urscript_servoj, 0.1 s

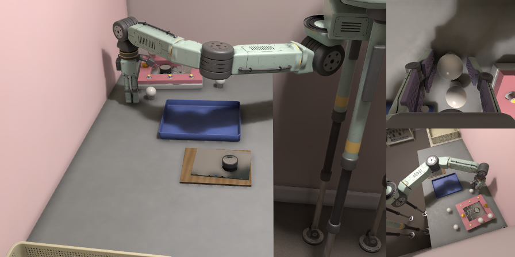R joints -34 98 92 69 -98 -91 -42, 856 -9 29, 0 0 -100, 12 -99 0, 52. Torso joints 580. Base. Camera 433 1373 860, 12 -81 -57, -99 -14 -2
servoj([-0.5917, 1.7019, 1.6033, 1.2080, -1.7036, -1.5875, -0.7396])
rq_move(145)
set_torso([0.580])
set_base([0.000, 0.000, 0.0000])

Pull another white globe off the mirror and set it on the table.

servoj([-0.5910, 1.7120, 1.5926, 1.2044, -1.7090, -1.6013, -0.7384])
